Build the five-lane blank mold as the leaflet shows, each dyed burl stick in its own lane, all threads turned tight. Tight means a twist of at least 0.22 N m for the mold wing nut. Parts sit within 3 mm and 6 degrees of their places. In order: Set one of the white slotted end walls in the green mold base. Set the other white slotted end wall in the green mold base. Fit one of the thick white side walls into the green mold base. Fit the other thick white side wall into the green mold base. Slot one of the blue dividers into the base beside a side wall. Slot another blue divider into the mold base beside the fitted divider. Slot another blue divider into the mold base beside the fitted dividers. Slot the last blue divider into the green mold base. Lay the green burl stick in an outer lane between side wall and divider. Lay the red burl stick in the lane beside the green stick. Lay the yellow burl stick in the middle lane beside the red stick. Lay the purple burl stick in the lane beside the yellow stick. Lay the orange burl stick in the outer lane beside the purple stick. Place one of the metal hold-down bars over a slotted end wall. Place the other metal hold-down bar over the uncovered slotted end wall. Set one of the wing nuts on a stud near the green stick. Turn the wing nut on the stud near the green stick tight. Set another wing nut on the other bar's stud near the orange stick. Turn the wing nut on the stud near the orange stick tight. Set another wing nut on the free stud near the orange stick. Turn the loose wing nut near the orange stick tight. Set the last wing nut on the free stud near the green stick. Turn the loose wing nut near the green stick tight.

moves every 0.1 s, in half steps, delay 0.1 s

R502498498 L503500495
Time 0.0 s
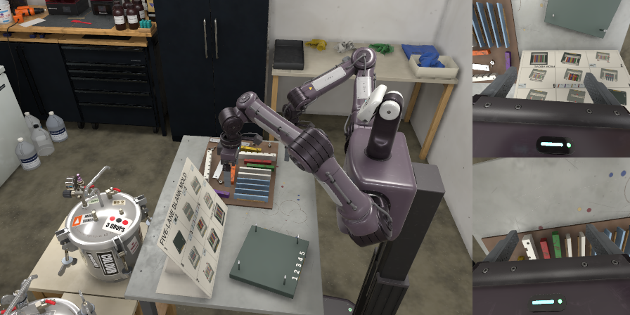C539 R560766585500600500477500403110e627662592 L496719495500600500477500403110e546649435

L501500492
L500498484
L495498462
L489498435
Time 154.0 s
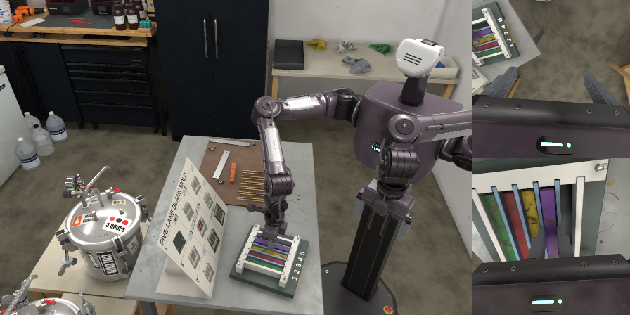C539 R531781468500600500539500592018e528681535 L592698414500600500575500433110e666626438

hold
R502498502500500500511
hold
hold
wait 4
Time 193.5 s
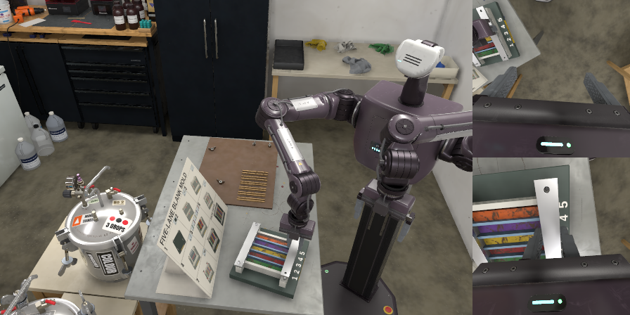C539 R550774460500600499592499462028e531677527 L592698414500600500575500433110e666626438

R502506502
R502508502
R502508502
R502508502
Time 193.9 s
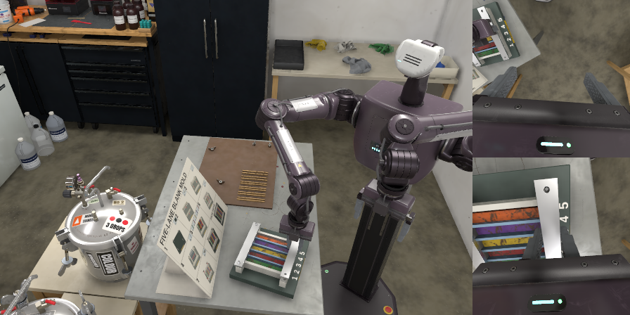C539 R550776460501600499592499462028e531678526 L592698414500600500575500433110e666626438

R502508502
R503510504
R503510504
R502508502
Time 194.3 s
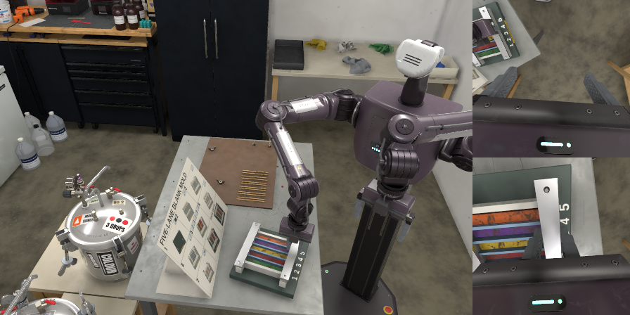C539 R550779460501600499592499462028e531679526 L592698414500600500575500433110e666626438

R502510500500498502500
R502498502500500500500
hold
R500498502500500500500
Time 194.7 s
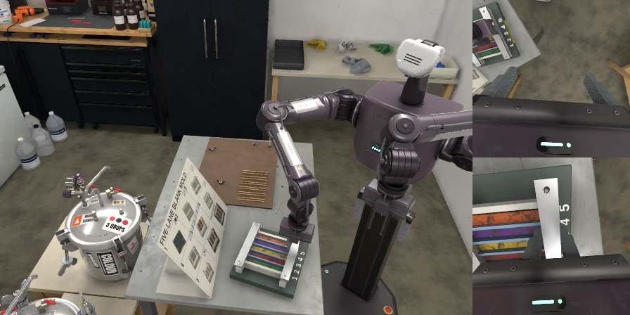C539 R550779460500600499592499462028e532680525 L592698414500600500575500433110e666626438

R502498502
hold
hold
hold
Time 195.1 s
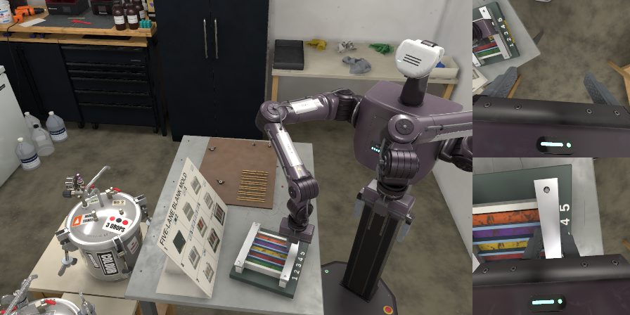C539 R550779460500600500592500462028e531680526 L592698414500600500575500433110e666626438

hold
R500500502
hold
R502498500
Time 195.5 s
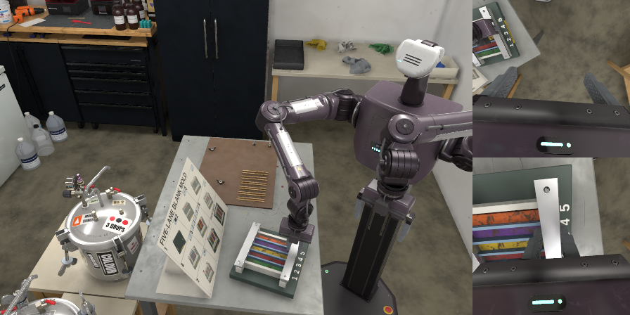C539 R550779460500600500592500462028e531680526 L592698414500600500575500433110e666626438

hold
hold
R504498501
R505498503
hold
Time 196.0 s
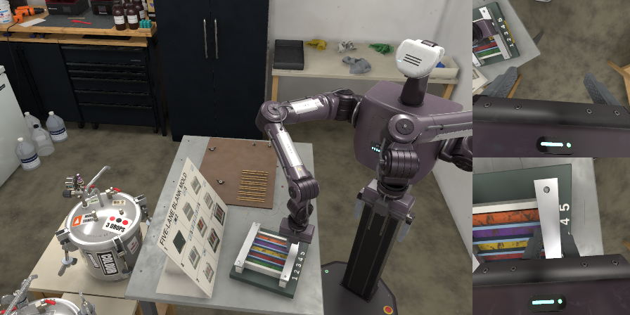C539 R550779460500600500592500462028e532680525 L592698414500600500575500433110e666626438

hold
R500498502
hold
hold
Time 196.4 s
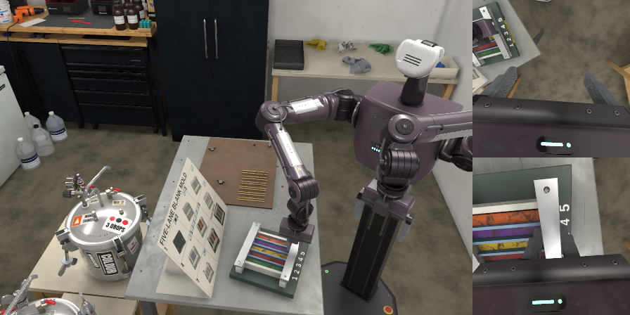C539 R550779460500600500592500462028e531680526 L592698414500600500575500433110e666626438

hold
R502498500
hold
R504500501
R502504502
R502506502
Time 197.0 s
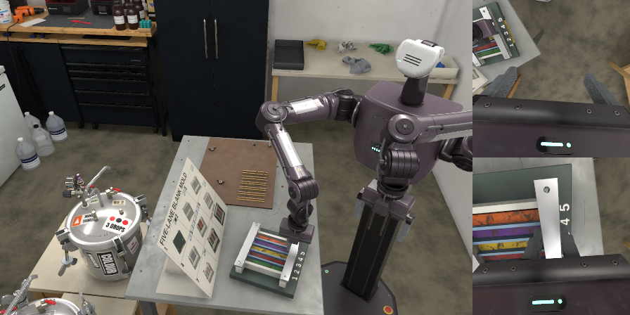C539 R550780460500600500592500462028e532680525 L592698414500600500575500433110e666626438

hold
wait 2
R502498502500500500511
hold
hold
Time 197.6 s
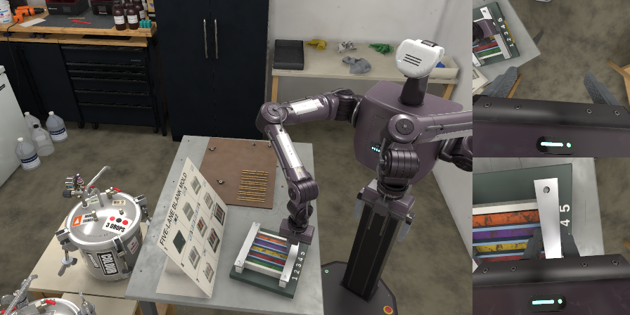C539 R550781460500600500592500462028e532681525 L592698414500600500575500433110e666626438

hold
hold
hold
R503496504
R503492504
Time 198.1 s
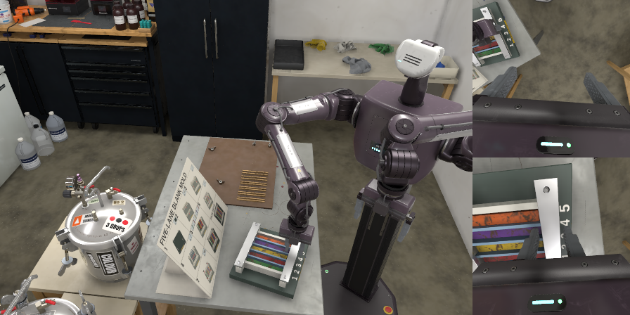C539 R550781460500600500592500462039e532681525 L592698414500600500575500433110e666626438

R502488502
R502484502
R500484502
R501488504500498500500
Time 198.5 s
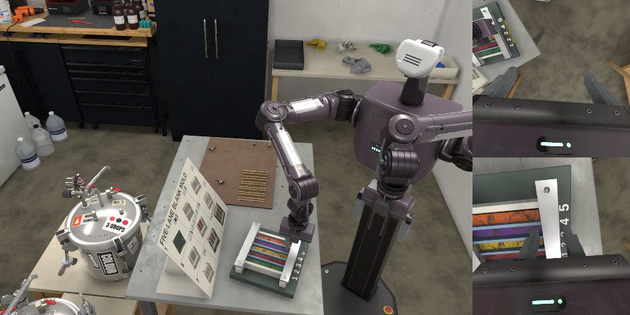C539 R550778460500600500592500462039e531680526 L592698414500600500575500433110e666626438

R496492513500494500493
R486494526500488500500
R471492549500476500500
R456486573500466500500e483478565
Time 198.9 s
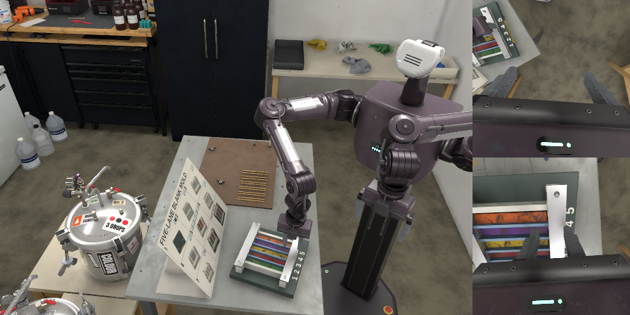C539 R548776464501600500595499469039e530679529 L592698414500600500575500433110e666626438

R441486595500460502500
R430488613500454502500
R423492624502450500500
R421496627502450500500e504500623
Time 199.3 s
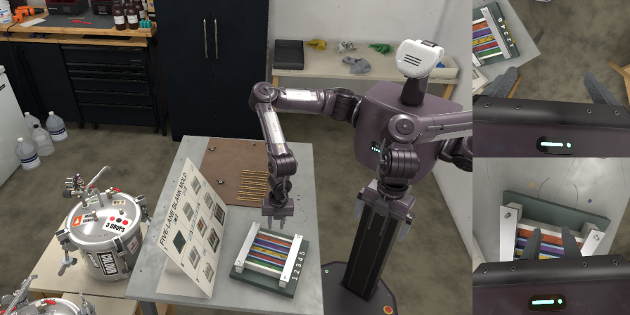C539 R533774486500600500600500501032e526675550 L592698414500600500575500433110e666626438

R423502624500450500500e515506615
R423506624500450500500e524514608
R423512624502450502500e529530603
R423518622502450502500e531542588
